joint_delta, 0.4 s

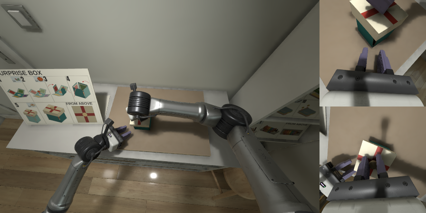R joints 66 10 -77 99 -128 92 58, 498 72 129, 29 13 -95, 41 -91 0, 20. L joints 0 30 -17 125 -128 58 -23, 435 146 65, 51 -67 -53, -80 -61 0, 26. Torso joints 408. Base. Head -4 60. Camera 226 -5 660, 49 -3 -87, -7 -100 0

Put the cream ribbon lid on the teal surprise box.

R497504499504493493500480 L499500500501500500500500 B500500500 E501500
